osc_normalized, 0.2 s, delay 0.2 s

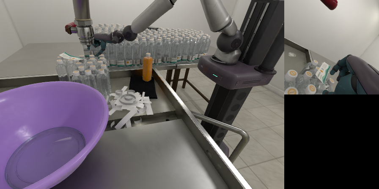R 747 -228 272, 52 -23 -82, 74 -36 57, 26, tips 15 18 124, 15 75 125, 6 43 74, -10 40 66, -22 39 60. Camera 687 613 530, -23 -79 -57, -97 25 4

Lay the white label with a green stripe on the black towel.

[0.002, -0.004, 0.000, 0.000, 0.000, 0.000, 0.47, 0.000, 0.000, 0.000, 0.000, 0.000, 0.000, 0.000, 0.000, 0.000, 0.000, 0.000, 0.000, 0.000, 0.000, 0.000]
